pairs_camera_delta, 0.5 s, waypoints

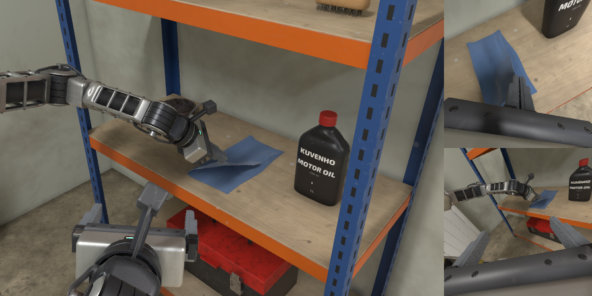R -103 91 555, -6 -26 96, 99 9 9, 110. L -2 21 1041, 62 41 67, 21 74 -64, 0. Camera 1220, 0 -85 -52

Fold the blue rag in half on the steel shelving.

R: position x=+0 y=+0 z=+0 | L: position x=+13 y=+61 z=+1 rotation rx=+6.9 ry=+6.8 rz=+6.4 grip=+1
